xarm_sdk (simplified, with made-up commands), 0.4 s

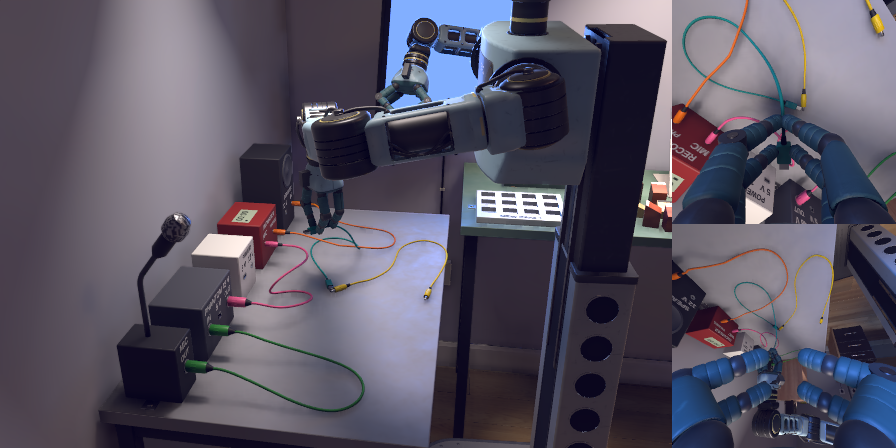R 270 -326 284, 20 58 -79, -95 33 0, 23, tips 19 -20 109, 19 20 109, -19 20 109, -19 -20 109. L 418 -57 143, -1 -1 -100, -61 79 0, 0, tips 19 4 132, 19 -7 132, -19 -13 131, -19 13 131. Base. Camera 240 1222 717, 11 -91 -41, -99 -11 -2
right.set_servo_cartesian([269.6, -325.8, 284.1, 179.7, 38.0, -109.3])
right.set_gripper_position(178)
right.move_thumb(18.6, -20.0, 109.0)
right.move_index(18.6, 19.7, 109.0)
right.move_middle(-18.6, 20.4, 108.8)
right.move_ring(-18.6, -19.9, 109.0)
left.set_servo_cartesian([418.3, -57.2, 142.5, -179.9, -0.7, -142.2])
left.set_gripper_position(0)
left.move_thumb(18.9, 4.2, 131.7)
left.move_index(18.6, -7.5, 132.5)
left.move_middle(-18.6, -13.2, 130.6)
left.move_ring(-18.6, 13.2, 130.9)
base.move(0.0, 0.0, 0.0)

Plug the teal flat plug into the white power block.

right.set_servo_cartesian([269.8, -325.6, 284.2, 179.7, 37.9, -109.3])
right.move_index(18.6, 19.6, 109.1)
right.move_middle(-18.6, 21.2, 108.5)
right.move_ring(-18.6, -20.0, 108.9)
left.set_servo_cartesian([489.8, 11.9, 111.5, -179.8, -1.3, -184.8])
left.move_thumb(18.8, -22.3, 114.0)
left.move_index(18.6, 31.2, 102.6)
left.move_middle(-18.6, 22.3, 107.7)
left.move_ring(-18.6, -23.7, 106.8)
base.move(-0.1, 0.3, 0.0)
